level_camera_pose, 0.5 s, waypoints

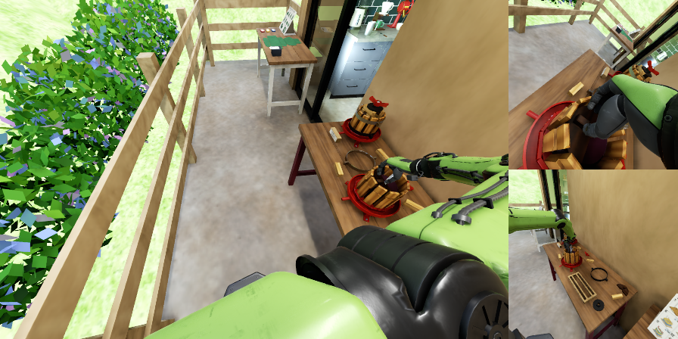R 574 611 427, 7 100 0, -17 1 99, 29, tips 15 25 125, 24 69 125, 6 69 125, -10 40 66. Base. Head -23 53. Camera 831, 0 80 61, 100 0 0
R643653357507600500483501599029t500500500i500500500m500500500r500500500 B500500500 E500500

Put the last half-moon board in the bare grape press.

R642648357504600499471502596029
